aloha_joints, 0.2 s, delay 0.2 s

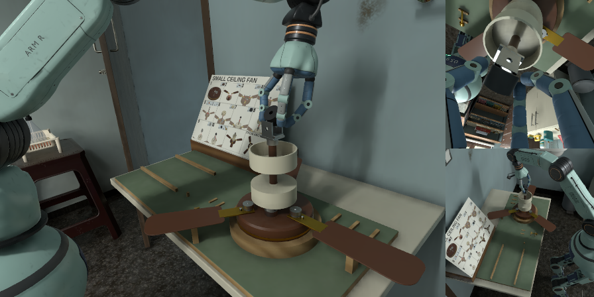R joints 40 34 63 -2 92 64, 378 -362 1047, -31 8 -95, -26 -97 0, 33, tips 0 -54 147, 8 5 146, -9 5 147. Torso joints 239. Base. Camera -122 -612 1198, 72 60 -35, 61 -79 -8
[0.705, 0.598, 1.104, -0.036, 1.608, 1.119, 0.23, 0.000, -0.054, 0.147, 0.008, 0.005, 0.146, -0.009, 0.005, 0.147, 0.239, 0.000, 0.000, 0.000]

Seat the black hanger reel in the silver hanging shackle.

[0.675, 0.739, 0.866, -0.106, 1.857, 1.131, 0.23, 0.000, -0.054, 0.147, 0.009, 0.005, 0.146, -0.009, 0.005, 0.147, 0.239, 0.000, 0.000, 0.000]
